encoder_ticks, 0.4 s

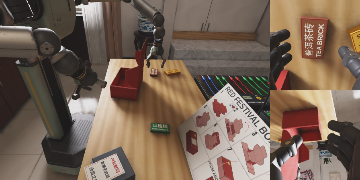R joints 99 93 -110 130 -53 21 -42, 372 -263 193, 9 64 -76, -99 13 -1, 42, tips 0 -31 145, 23 29 147, 0 29 146, -23 28 147. L joints 95 25 -123 69 -62 15 -47, 629 241 68, 0 0 -100, 100 -5 0, 80, tips 0 49 145, 23 -48 147, 0 -48 147, -23 -48 147. Torso joints 733. Base. Camera 619 -817 586, -10 81 -58, 99 15 3
3179,3107,801,3525,1443,2290,1566,42,0,-31,145,23,29,147,0,29,146,-23,28,147,3125,2337,646,2835,1343,2214,1516,80,0,49,145,23,-48,147,0,-48,147,-23,-48,147,733,0,0,2048

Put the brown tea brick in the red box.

3178,3106,801,3525,1443,2289,1566,41,0,-30,145,23,29,147,0,28,146,-23,28,147,3068,2314,644,2791,1382,2193,1521,73,0,47,145,23,-45,147,0,-45,147,-23,-46,147,733,0,0,2048
